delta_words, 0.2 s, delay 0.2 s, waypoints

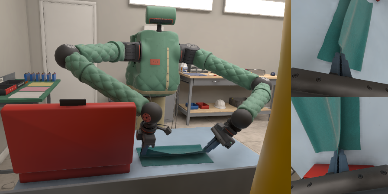R 10 456 895, -12 95 29, 20 31 -93, 2. L 310 457 942, -60 79 13, -26 -35 90, 2. Base. Camera 504, 1 22 97, 100 -4 0

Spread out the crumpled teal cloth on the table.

R right 2 down 14 near 10 tipaway 1 tipleft 1 close 2 L right 3 down 13 near 14 tipaway 2 ccw 1 close 2 B500500500
